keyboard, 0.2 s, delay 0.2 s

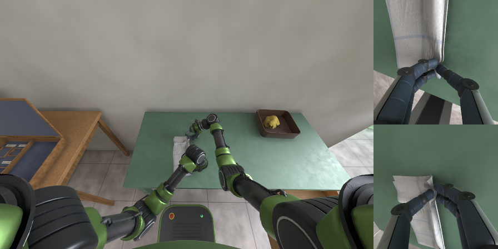R 25 791 494, -34 94 -1, 94 34 2, 0, tips 0 -10 145, 12 5 147, -12 5 147. L 31 790 255, -34 94 -1, 94 34 3, 0, tips 0 8 146, 12 -5 148, -12 -5 147. Base. Head 0 52. Camera 1636, 0 79 61, 100 0 0

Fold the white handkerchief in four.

-
